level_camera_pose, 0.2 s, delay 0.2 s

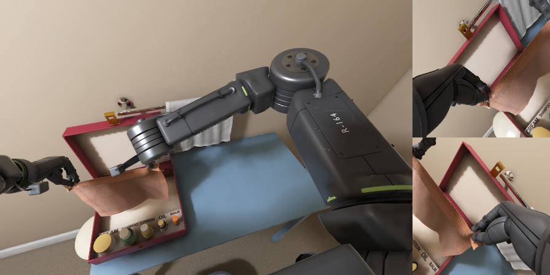R -164 404 287, 0 100 0, -53 0 85, 0, tips 13 29 106, 22 40 105, 3 40 105, -8 36 47, -18 35 43. L -360 404 227, 1 100 0, 4 0 -100, 0, tips 12 -34 105, 22 -44 106, 3 -44 105, -9 -36 47, -18 -35 42. Base. Camera 719, 0 72 70, 100 -1 0
R459601322500600500447500585000t500500500i500500500m500500500r500500500l500500500 L410601307501600500504500400000t500500500i500500500m500500500r500500500l500500500 B500500500

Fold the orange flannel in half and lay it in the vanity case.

R460601322500600500446500584000t503527489i494489495m501491494 L411601306500600500504500400000t503475489i495513494m501510495 B500501500
